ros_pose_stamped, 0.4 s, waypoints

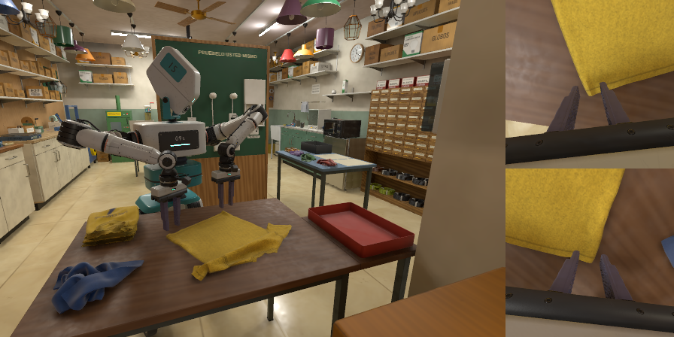R 416 -175 861, -3 0 -100, 27 -96 -1, 40. L 373 108 862, -4 -1 -100, -1 -100 1, 40. Base. Camera 1298 -511 1306, -74 63 -24, 64 76 0
right_pose: {position: {x: 0.4158, y: -0.1751, z: 0.8614}, orientation: {x: -0.990, y: -0.136, z: 0.017, w: 0.001}}
right_gripper: {position: 0.0399}
left_pose: {position: {x: 0.3727, y: 0.1077, z: 0.8625}, orientation: {x: 1.000, y: -0.004, z: -0.019, w: 0.003}}
left_gripper: {position: 0.0400}
base: {forward: 0.0000, left: 0.0000, turn_left: 0.000}

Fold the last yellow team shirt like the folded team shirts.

right_pose: {position: {x: 0.4080, y: -0.1743, z: 0.8614}, orientation: {x: -0.997, y: -0.068, z: 0.032, w: -0.003}}
left_pose: {position: {x: 0.3645, y: 0.1038, z: 0.8625}, orientation: {x: 0.997, y: 0.069, z: -0.034, w: 0.005}}
